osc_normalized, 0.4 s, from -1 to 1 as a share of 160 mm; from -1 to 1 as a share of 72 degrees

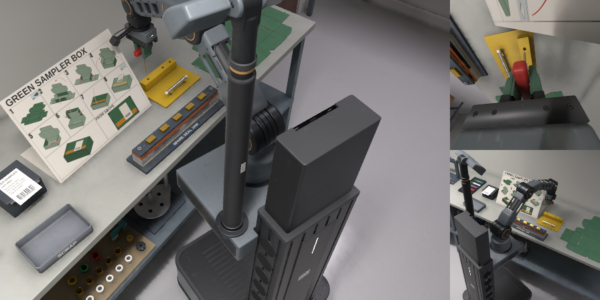R 614 45 166, -1 0 -100, 95 31 -1, 17. Base. Camera -544 569 1168, 50 -38 -77, -59 -81 2

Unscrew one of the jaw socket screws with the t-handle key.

[0.000, 0.001, 0.048, 0.000, 0.000, 0.000, 0.98, 0.000, 0.000, 0.000]
